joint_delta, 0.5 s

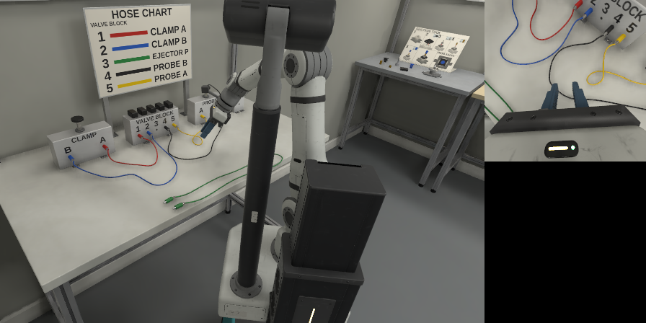R joints -33 10 112 38 50 -89, 418 356 955, -6 52 -85, 99 15 1, 28. Torso joints 353. Base. Camera -629 168 1513, 84 3 -54, 8 -99 7

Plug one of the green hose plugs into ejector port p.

R373442572499572360500 B500500500
